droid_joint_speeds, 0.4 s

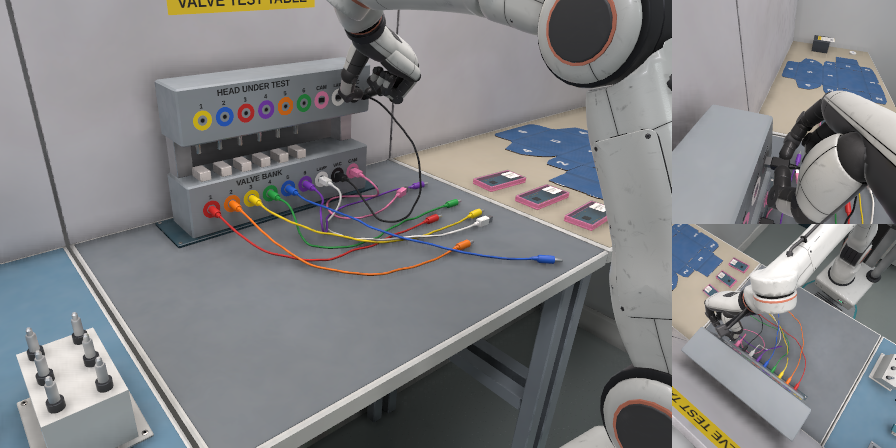R joints -2 20 73 -62 76 90, 781 -101 1058, 49 3 -87, 4 -100 -1, 1, tips 25 50 153, 28 81 156, 9 64 90, -15 61 80, -31 59 73. Torso joints 357. Base. Camera -83 460 1312, 77 -45 -45, -50 -87 1

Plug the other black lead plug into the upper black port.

[-0.01, 0.04, -0.06, -0.03, 0.06, 0.01, 1.00, 0.000, 0.004, -0.001, 0.001, -0.003, -0.002, 0.000, 0.000, 0.000, 0.000, 0.000, 0.000, 0.000, 0.000, 0.000, 0.000, 0.000, 0.000, 0.000]
